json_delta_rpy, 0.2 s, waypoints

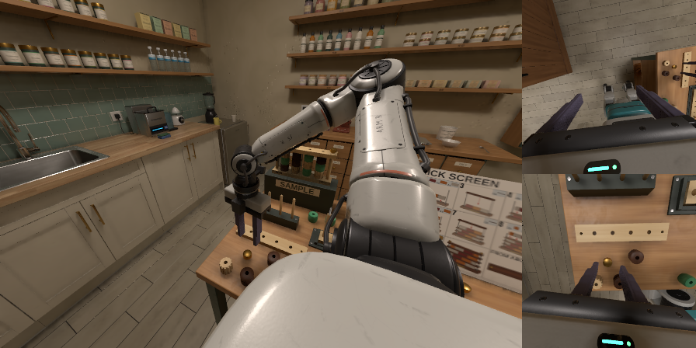R 320 -407 95, 0 0 -100, -99 15 0, 50. L 363 84 492, 0 0 -100, 0 -100 0, 128. Base. Head -63 29. Camera 112 -81 525, 40 -78 -48, -89 -45 0

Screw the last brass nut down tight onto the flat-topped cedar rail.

{"right": {"position": {"x": 1.9, "y": 7.9, "z": -6.7}, "rotation": {"roll": 0.3, "pitch": -0.3, "yaw": 2.7}}, "left": {"position": {"x": -0.5, "y": 0.2, "z": 0.2}, "rotation": {"roll": -0.1, "pitch": 0.0, "yaw": 0.0}}, "base": {"forward": -0.1, "left": 0.0, "turn_left": 0.0}}
